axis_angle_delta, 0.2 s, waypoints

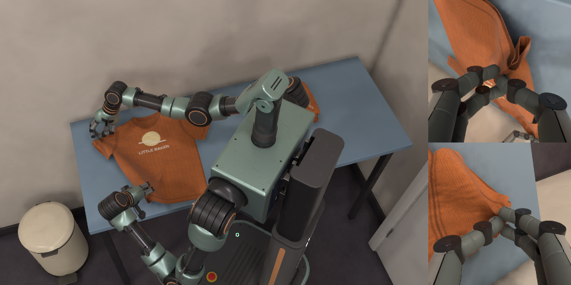R 713 32 51, 27 37 -89, 74 51 44, 0, tips 0 -4 143, 12 7 146, -12 7 146. L 405 147 87, 6 -68 -73, 56 63 -54, 0, tips 0 4 143, 12 -8 145, -12 1 143. Base. Camera -205 718 1616, 28 -48 -84, -86 -51 1

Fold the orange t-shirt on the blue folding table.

right position: 0.0 0.1 0.0; rotation: -0.95 -0.31 0.02 0.1; thumb: 0.0 0.6 -0.3; index: 0.0 -0.8 -0.3; middle: 0.0 -0.8 -0.4
left position: -1.1 -0.9 0.1; rotation: -0.34 0.19 -0.92 0.1; thumb: 0.0 -1.7 -0.9; index: 0.0 1.7 -0.8; middle: 0.0 0.8 -0.4
base: 0.8 0.9 0.0
